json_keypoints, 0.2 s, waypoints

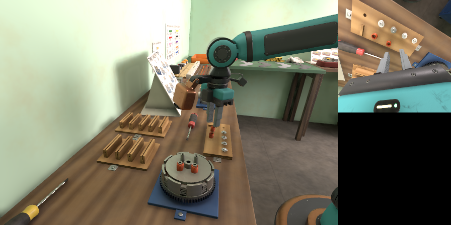R 606 123 83, 0 0 -100, -72 70 0, 28. Camera 532 744 371, 32 -86 -39, -93 -36 1
{"arm": {"points": [605.7, 122.2, 203.3, 623.0, 106.0, 83.2, 588.7, 139.4, 83.3]}}

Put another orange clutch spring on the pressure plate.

{"arm": {"points": [605.9, 96.6, 182.2, 624.8, 82.2, 62.1, 587.0, 111.6, 62.2]}}
